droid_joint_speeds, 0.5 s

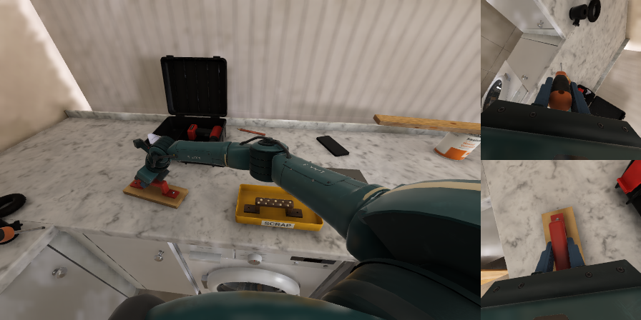R joints 72 6 -83 53 -108 47 3, 650 51 60, 42 42 -80, 70 -71 -1, 25. L joints 96 78 -84 140 -116 78 149, 420 272 248, 64 0 -77, 76 -10 64, 32. Torso joints 493. Base. Head -28 39. Camera 105 -40 521, 68 -36 -64, -47 -88 0

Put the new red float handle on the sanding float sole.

[0.00, 0.03, -0.01, 0.04, -0.01, 0.00, 0.02, 1.00, 0.00, 0.00, 0.00, 0.00, 0.00, 0.00, 0.00, 1.00, 0.000, 0.000, 0.000, 0.000, 0.00, 0.00]
